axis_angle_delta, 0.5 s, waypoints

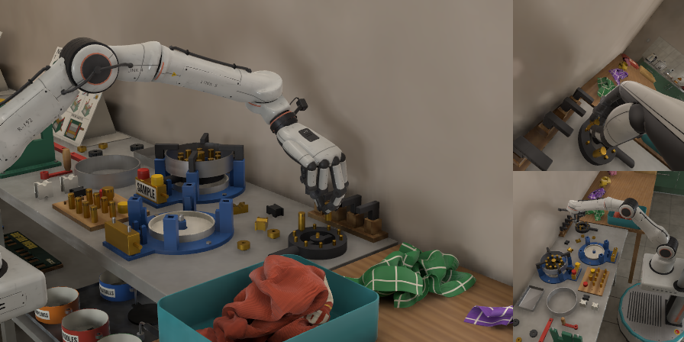R 776 -317 888, 6 -9 -99, 8 -99 10, 3, tips 21 54 176, 35 80 178, 9 76 178, -14 61 79, -31 59 72. Base. Camera -455 -1437 1513, 64 70 -31, 74 -68 -1

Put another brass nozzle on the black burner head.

position: 0.0 0.1 -2.8; gripper: 0.0; thumb: 0.2 1.6 -0.5; index: -0.3 -1.1 -0.4; middle: 0.0 -0.4 -0.2; ring: 0.0 0.0 0.0; little: 0.1 0.0 0.1
